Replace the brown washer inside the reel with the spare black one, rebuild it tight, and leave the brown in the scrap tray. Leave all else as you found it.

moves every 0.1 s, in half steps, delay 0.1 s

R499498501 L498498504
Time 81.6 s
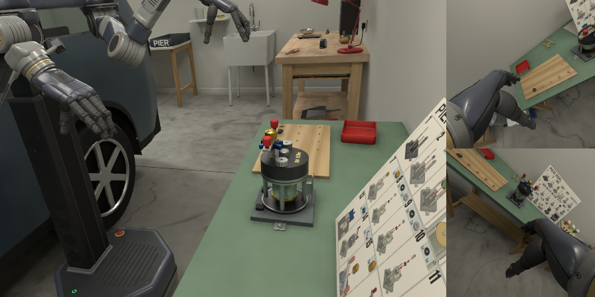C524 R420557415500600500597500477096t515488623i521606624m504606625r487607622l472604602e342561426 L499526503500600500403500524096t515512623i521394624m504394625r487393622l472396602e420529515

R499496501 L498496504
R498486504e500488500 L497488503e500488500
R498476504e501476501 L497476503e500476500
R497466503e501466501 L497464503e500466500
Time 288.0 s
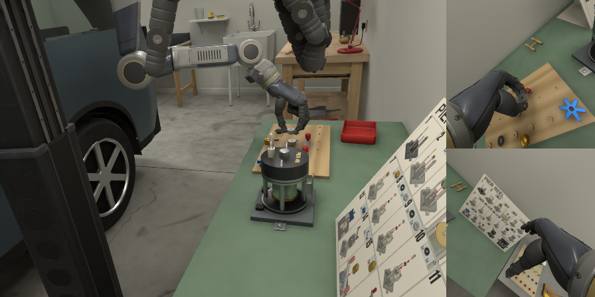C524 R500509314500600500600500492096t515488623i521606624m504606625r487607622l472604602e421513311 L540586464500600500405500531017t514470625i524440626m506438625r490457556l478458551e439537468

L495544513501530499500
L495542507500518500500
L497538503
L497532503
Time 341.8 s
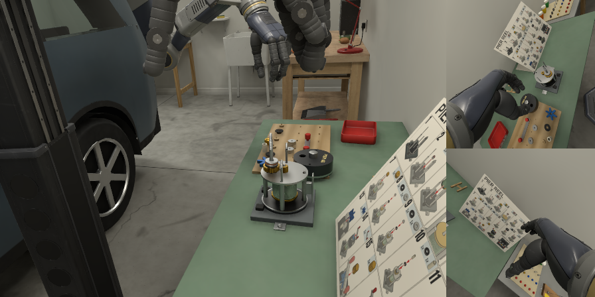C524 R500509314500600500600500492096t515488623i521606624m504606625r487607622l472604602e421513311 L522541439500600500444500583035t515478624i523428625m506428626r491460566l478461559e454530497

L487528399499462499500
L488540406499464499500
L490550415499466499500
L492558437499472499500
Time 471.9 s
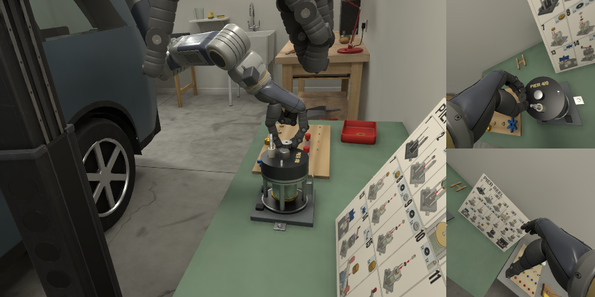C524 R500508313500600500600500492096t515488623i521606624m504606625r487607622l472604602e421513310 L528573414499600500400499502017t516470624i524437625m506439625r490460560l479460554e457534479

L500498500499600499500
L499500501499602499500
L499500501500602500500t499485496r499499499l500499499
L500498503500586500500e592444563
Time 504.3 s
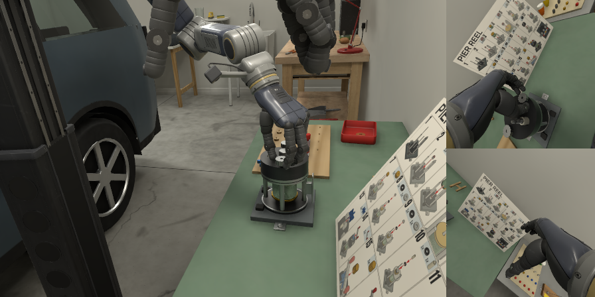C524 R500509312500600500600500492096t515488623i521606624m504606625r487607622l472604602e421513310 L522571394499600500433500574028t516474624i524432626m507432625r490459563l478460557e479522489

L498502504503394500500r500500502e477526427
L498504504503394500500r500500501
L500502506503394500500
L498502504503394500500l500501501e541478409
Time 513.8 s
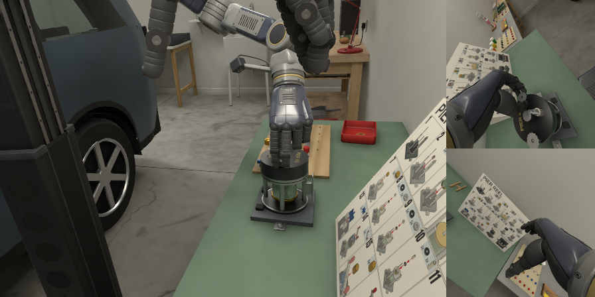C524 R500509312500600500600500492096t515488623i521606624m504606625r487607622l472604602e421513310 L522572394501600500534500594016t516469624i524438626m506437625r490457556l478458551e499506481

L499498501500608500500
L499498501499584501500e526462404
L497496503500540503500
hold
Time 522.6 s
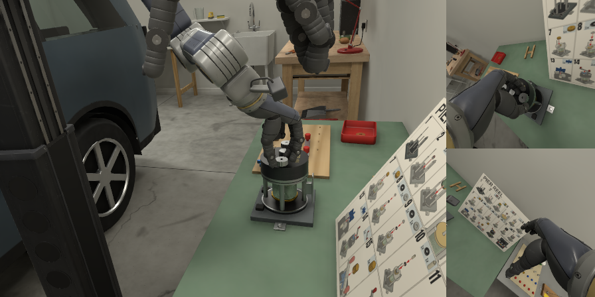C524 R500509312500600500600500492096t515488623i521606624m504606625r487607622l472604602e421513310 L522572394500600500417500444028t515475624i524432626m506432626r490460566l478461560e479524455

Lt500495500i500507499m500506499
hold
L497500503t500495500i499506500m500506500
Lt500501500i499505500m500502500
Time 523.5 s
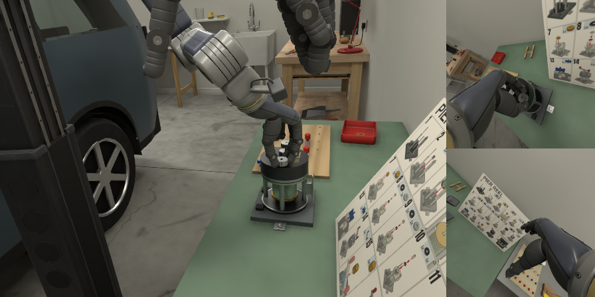C524 R500509312500600500600500492096t515488623i521606624m504606625r487607622l472604602e421513310 L522572394500600500417500444017t515470624i524439625m506437625r490460564l479461558e479524455

L498500504500562500500r500500497l501499497e490514558
L498500504500594500500
L498498504500604500500t500487496r500500497l500500498e469520590
L498498504500606500500t499486496i499506498m500506498r500499497l500500498
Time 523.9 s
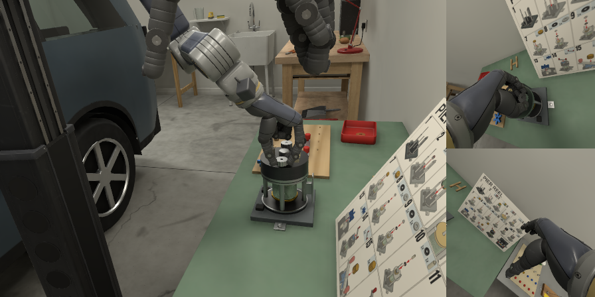C524 R500509312500600500600500492096t515488623i521606624m504606625r487607622l472604602e421513310 L522572394499600500400499491017t516470624i524439625m506438625r490460561l479460555e476527466

L499500501499606499500l500500498e483500580
L499498501499604499500i499507498r500499498l500499498
L500498503499600499500
L500500503499596501500r500499498l500499499e569442556
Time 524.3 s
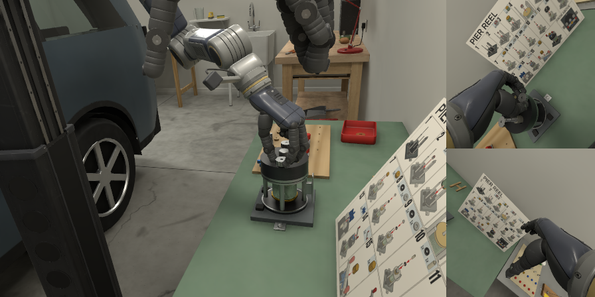C524 R500509312500600500600500492096t515488623i521606624m504606625r487607622l472604602e421513310 L522572394500600501430500571016t515470624i524439625m506438625r490459558l479460552e476525486

L498500504499592501500
L498500504499588501500
L501500504501584501500r500499499l500499499
L501498504501582501500
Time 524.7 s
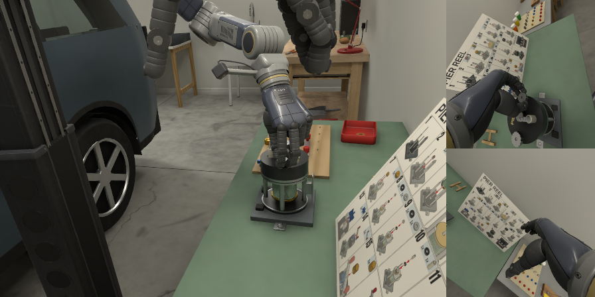C524 R500509312500600500600500492096t515488623i521606624m504606625r487607622l472604602e421513310 L522572394500600500481500598016t515469624i524439625m506437625r490459557l478459551e488514492

L501498504500584500500
L500500503499592501500
L501500501500602503500
L501498501500606503500
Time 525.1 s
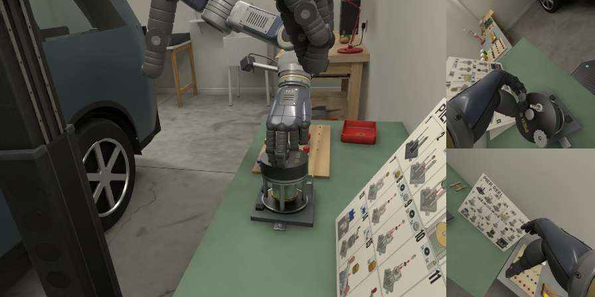C524 R500509312500600500600500492096t515488623i521606624m504606625r487607622l472604602e421513310 L522572394501600500545499589016t515469624i524439625m506437625r490458556l478458551e498506484

L500498500499596501500
L500496500500558500500
L499496501500520500500
hold
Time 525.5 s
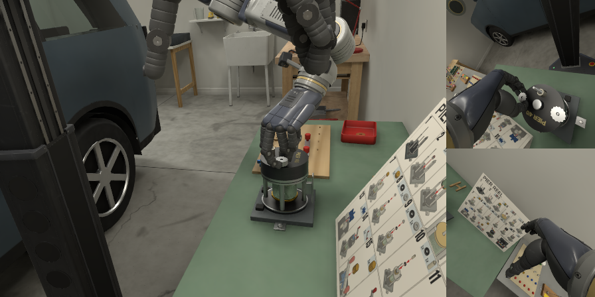C524 R500509312500600500600500492096t515488623i521606624m504606625r487607622l472604602e421513310 L522572394500600500586500552016t515469624i524439625m507437625r490458556l478458551e504500464

hold
Lt499491498i499505499m500505498r500499500
L500498500503490500500t500498500i500501500m500502500r500499500e500496506
L499498501501452499500t500501500i500499500m500499500r500501500
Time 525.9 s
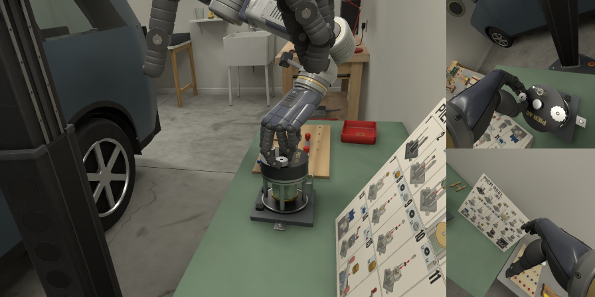C524 R500509312500600500600500492096t515488623i521606624m504606625r487607622l472604602e421513310 L522572394500600500585500552017t515469624i524439625m507437625r490457556l478458551e504500464

L499500501500414500500t500502500i500498500m500498500r500501500e477530594
L498500504500398500500t500503500i500497500m500497500
L498498504500396500500t500503500i500497500m500497500
L497498500499404499500t500502500e450538567
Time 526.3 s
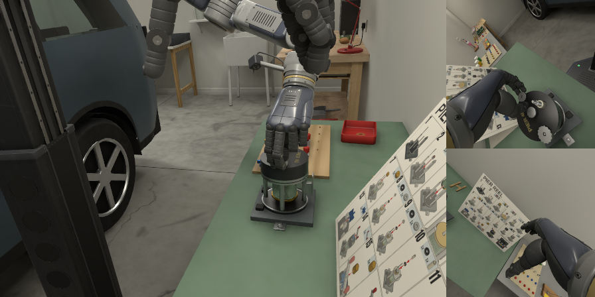C524 R500509312500600500600500492096t515488623i521606624m504606625r487607622l472604602e421513310 L523572395500600501539499592023t515472624i525435626m507434626r490458556l478458551e500505480

L496498498499412499500e448540544
L497498500500414500500i500498500m500499500r500500501l500500501
L497498500499416501500i499498500r500500503l500502504
L497500500500414500500t500501500r500501503l500501503
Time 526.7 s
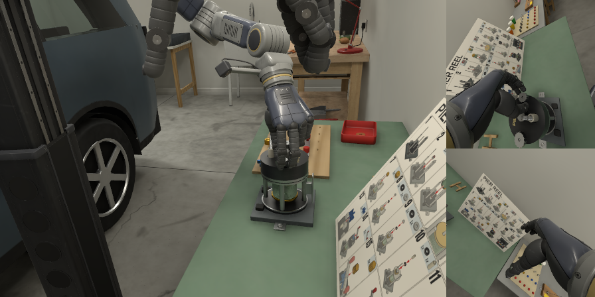C524 R500509312500600500600500492096t515488623i521606624m504606625r487607622l472604602e421513310 L522572394500600501473499596026t515473624i525433626m507432626r490458557l478458551e489514491

L500500503501408499500r500501507l501502505
L500498503501402499500l501500503
L500500503501398499500l500500503
L498502504501394499500r499500502l500500502e482522427
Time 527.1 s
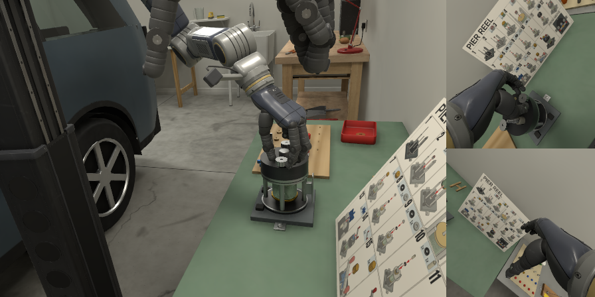C524 R500509312500600500600500492096t515488623i521606624m504606625r487607622l472604602e421513310 L522572394499600500418500557027t515474624i524432626m507432626r491459564l479460556e474526485

L498504504501394499500r500500502
L501502504503394500500l500500501
L500500506503392500500l500500501e540476404
L497498503501398499500
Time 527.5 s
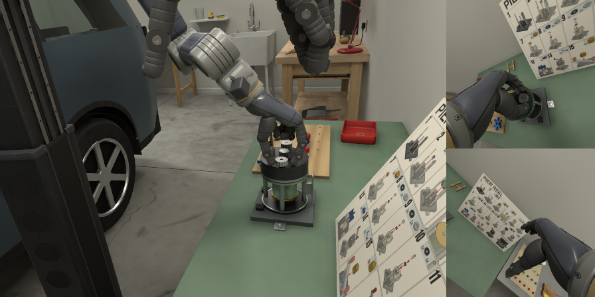C524 R500509312500600500600500492096t515488623i521606624m504606625r487607622l472604602e421513310 L523572394500600499402499481027t515474624i524432626m507432626r490459566l478460558e474528468

L496498501501434499500l501501501
L494498500501474501500
hold
hold
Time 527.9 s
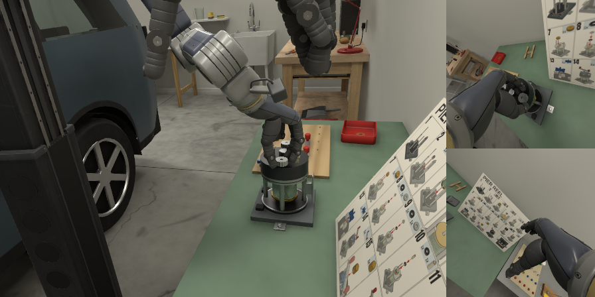C524 R500509312500600500600500492096t515488623i521606624m504606625r487607622l472604602e421513310 L522572394500600500417500444028t515475624i524432626m507432626r491459566l479461559e479524455

L498500504
hold
Lt500495500i500506500m500506500
L499500501
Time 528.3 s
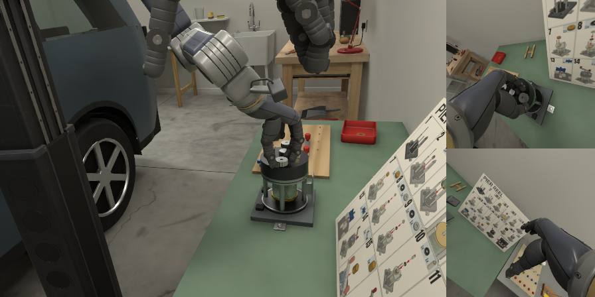C524 R500509312500600500600500492096t515488623i521606624m504606625r487607622l472604602e421513310 L522572394500600500417500444028t515474624i524432626m507432626r491459566l479461559e479524455

Li500506500m500506500
Lt500501500i500506500
Li500504500m500501499
Lt501494499i499503499m499504498
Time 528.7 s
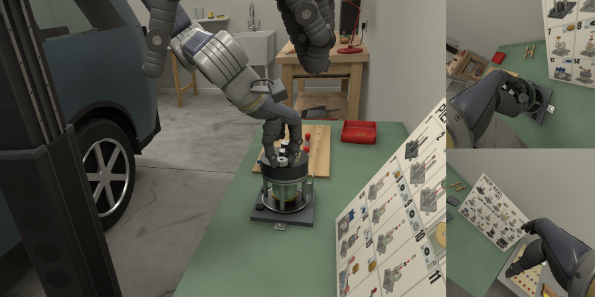C524 R500509312500600500600500492096t515488623i521606624m504606625r487607622l472604602e421513310 L522572394500600500417500444020t515472625i524439626m507437626r491459566l479461559e479524455

Lt501488497i499504498m499506498r499500497l500500498
Lt501488497l501500497
L497498503500520500500t501489497i499505498
L498500504500562500500r500500497l501499497e489516559
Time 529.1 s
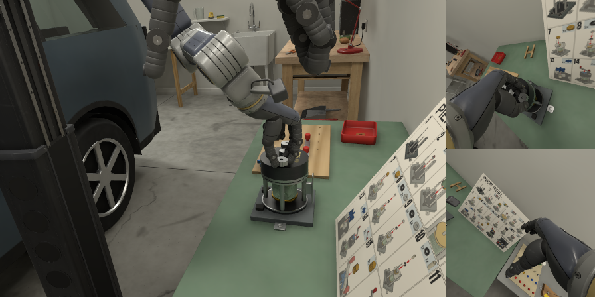C524 R500509312500600500600500492096t515488623i521606624m504606625r487607622l472604602e421513310 L522572394500600500416500446017t515470624i524439626m506438626r490460563l479461557e479524455

L498500504499594499500i499506498
L498498504499604499500t500489497r500500497l500500498
L498498504500606500500t499487496i499506498m500506497r500499497l500500498e465514583
L499498501500606500500t499486496i499507498l500500498
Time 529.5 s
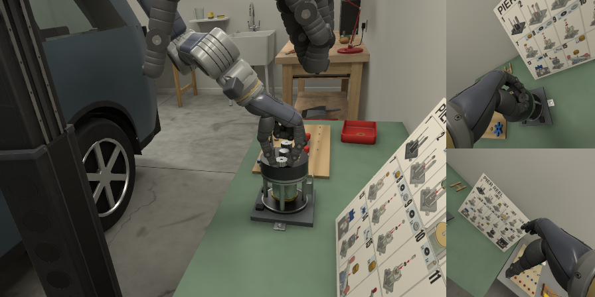C524 R500509312500600500600500492096t515488623i521606624m504606625r487607622l472604602e421513310 L522572394500600500401500511017t516471624i524439625m506438626r490460560l479460554e473529470

L499498501500604500500t498485496i499508498m500507497r500499497l500499498e508484571
L499498501497602500500l500499498
L498498504499598501500r500499498
L498500504500590500500l500499499e581434542
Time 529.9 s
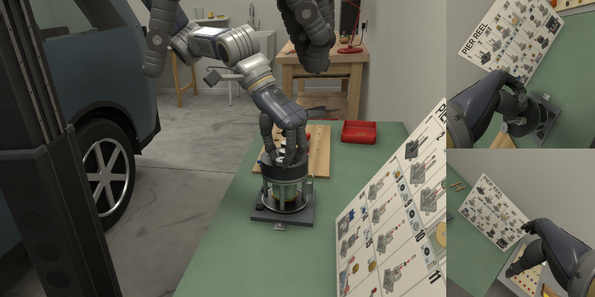C524 R500509312500600500600500492096t515488623i521606624m504606625r487607622l472604602e421513310 L522572394500600500437500577016t515470624i524440626m506438625r490459557l478459552e474526485

L498500504500586500500
L501500504499584501500
L501500504500584503500
L501498504501588501500
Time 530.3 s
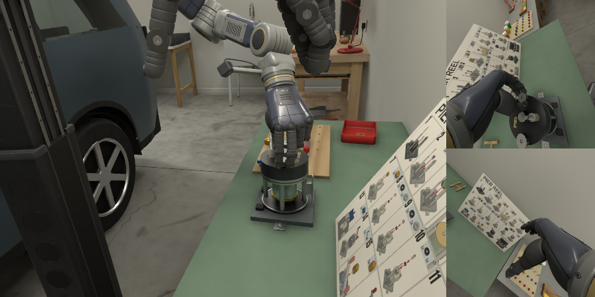C524 R500509312500600500600500492096t515488623i521606624m504606625r487607622l472604602e421513310 L522572394500600500496500600016t515470624i524439626m506438626r490458557l478459551e490512491

L501500504500596500500
L500500503499604501500
L501498501500606503500
L501498501501594501500
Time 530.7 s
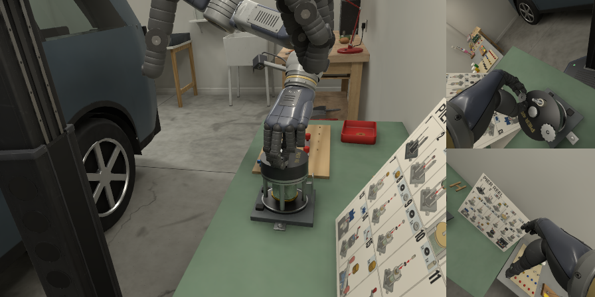C524 R500509312500600500600500492096t515488623i521606624m504606625r487607622l472604602e421513310 L522572394500600500564500577016t515469624i524439626m506437626r490458557l478459551e500505478

L500496500500554500500
L499496501500518500500
hold
hold
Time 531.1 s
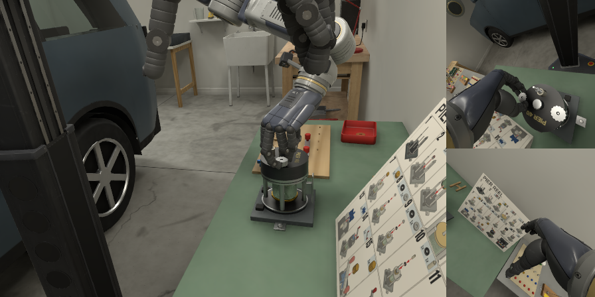C524 R500509312500600500600500492096t515488623i521606624m504606625r487607622l472604602e421513310 L522572394500600500586500551016t515470624i524439626m506438626r490458557l478459551e504501464

L499498501500498500500t500491498i499505498m500506498r500499499
L499498501500488500500t500498500i500501500m500501500r500499500
L499498501500452500500t500501500i500499500m500499500r500501500e493512552
L500500503501416499500t500502500i500497500m500498500r500501500
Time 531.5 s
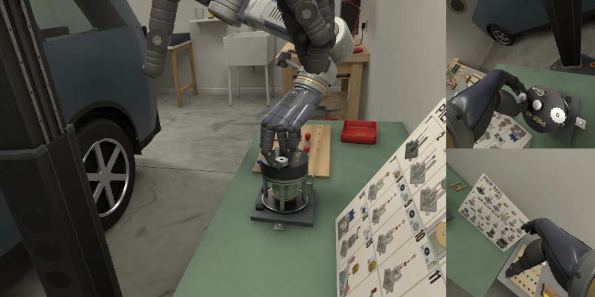C524 R500509312500600500600500492096t515488623i521606624m504606625r487607622l472604602e421513310 L522572394500600500581500558018t515471625i524438626m506437626r490457556l478459551e504501465

L498500504500398500500t500503500i500497500m500497500
L498498504500396500500t500505500i499494500m500495500r500500501l500500501e456536588
L499498501500404500500t500503500i499495499m500496499r500500503l500500503
L497498500499414501500m500498499r500501504l500501503
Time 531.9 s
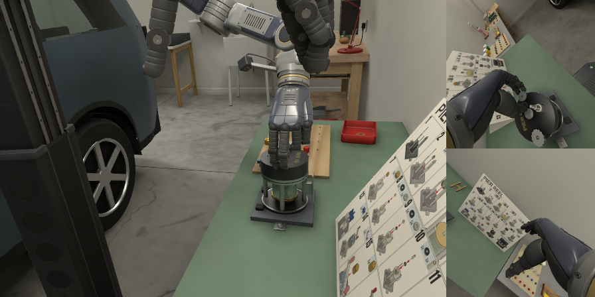C524 R500509313500600500600500492096t515488623i521606624m504606625r487607622l472604602e421513310 L523572395500600501521499598025t514472624i524433626m506432626r490458557l478459552e497508484

L494500500499418501500t501503500i500499499r500501507l501502505
L494500500500420500500i500501500l500501503
L497498500499420499500t501500500r500501504l500500503
L499498501500414497500r500500502l500500502
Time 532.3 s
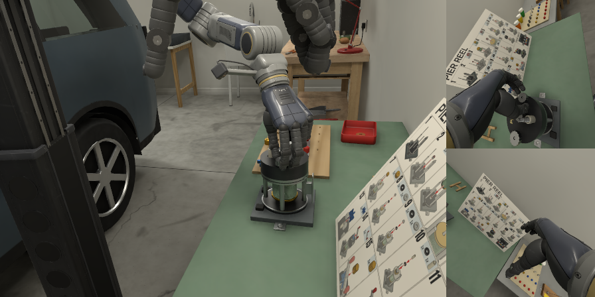C524 R500509312500600500600500492096t515488623i521606624m504606625r487607622l472604602e421513310 L522572394499600500461500592029t515475624i524431625m506431625r490459564l478460557e488515492

L500500503501406499500t500499500r500500502
L500500503501400501500l501501502e447548435
L500502503503396500500
L498502504503394500500e504508421
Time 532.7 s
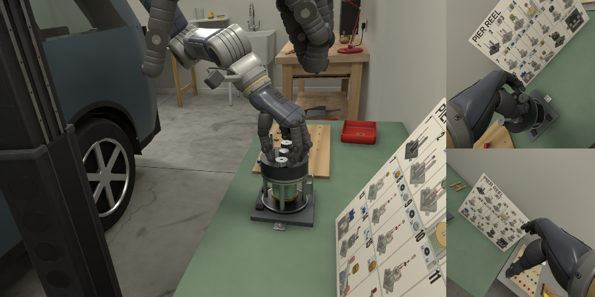C524 R500509312500600500600500492096t515488623i521606624m504606625r487607622l472604602e421513310 L522572394499600499410500545028t515475624i524432625m506431625r490460566l479461559e474527483

L498504504503394500500
L500502506501394499500
L498500504501394499500e537474401
L496498501503422500500
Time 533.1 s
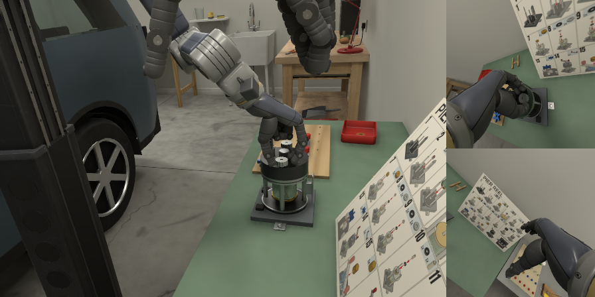C524 R500509312500600500600500492096t515488623i521606624m504606625r487607622l472604602e421513310 L523572394500600499405500467028t515475624i524432625m506431625r490460566l479461559e476527465

L494496500503464500500
hold
hold
hold
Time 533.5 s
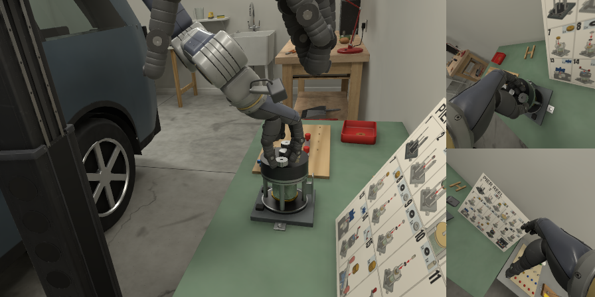C524 R500509312500600500600500492096t515488623i521606624m504606625r487607622l472604602e421513310 L522572394500600500417500444028t515475624i524432625m506431625r490460566l479461559e480524455

hold
Lt500496500i500504500m500505500
L499500501
Lt500496500i500505500m500505500
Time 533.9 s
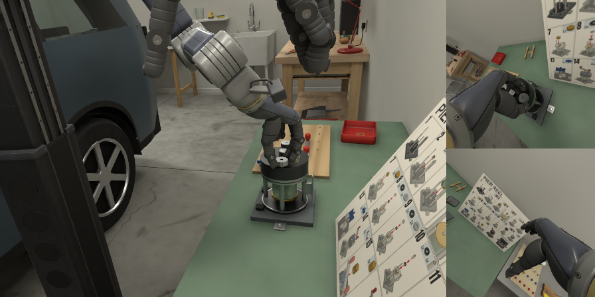C524 R500509312500600500600500492096t515488623i521606624m504606625r487607622l472604602e421513310 L522572394500600500417500444024t515473624i524434625m506434625r490460566l479461559e480524455

Lt500501500i500505500m500505500
Lt500501500i500505500m500505500
Li500505500m500500499
L499500501t500495499i500501499m500501499r500500499
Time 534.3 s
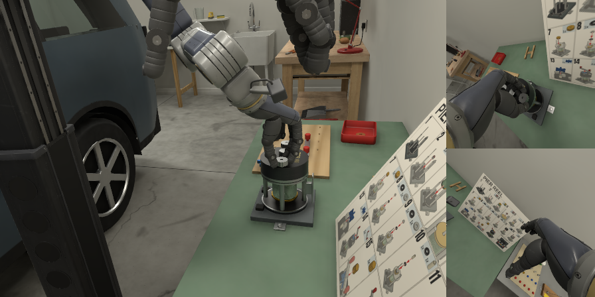C524 R500509312500600500600500492096t515488623i521606624m504606625r487607622l472604602e421513310 L522572394500600501417500444020t515473624i524439626m507438626r490460566l479461559e480524455

Lt501488497i499502498m500503498r500500497l500499498
L496500501500510500500t501488497i499503498m499505498l501500497
L499500501500548500500r500500497l501500497
L500500503499586501500t500491498r500500497l501500498
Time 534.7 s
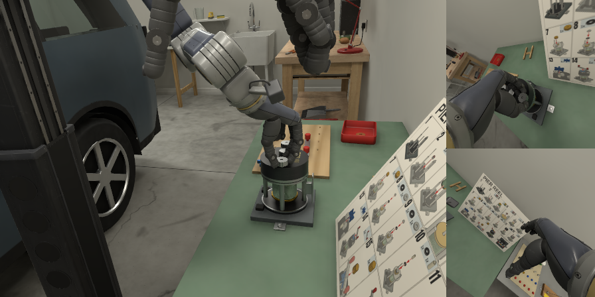C524 R500509312500600500600500492096t515488623i521606624m504606625r487607622l472604602e421513310 L522572394500600501413500451017t516470624i524438625m506438625r490460564l479461557e479524456

L498498504499602501500l500500498e467522595
L498498504499606499500t500490497i499504499r500500497l500500498
L498500504499606499500t499488497i499505499m500506498l500500498e478504582
L499498501500606500500t499487496i499506498r499500497l500499498
